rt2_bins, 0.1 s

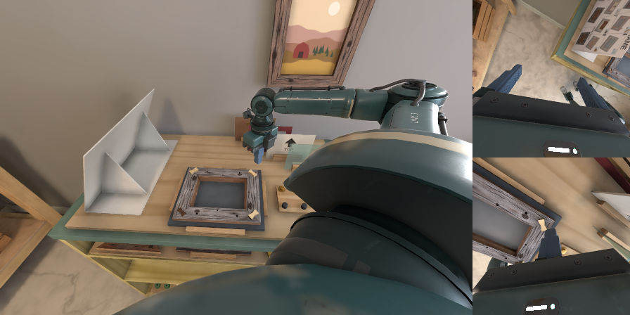R 356 -434 103, -1 0 -100, -6 -100 0, 0. L 596 253 416, 29 -19 -94, -56 -83 -1, 110. Base. Head -45 42. Camera 88 -59 522, 52 -53 -67, -71 -71 0

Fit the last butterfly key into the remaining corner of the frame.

0 126 115 139 128 128 128 199 128 128 128 128 128 128 0 128 128 128 128 128
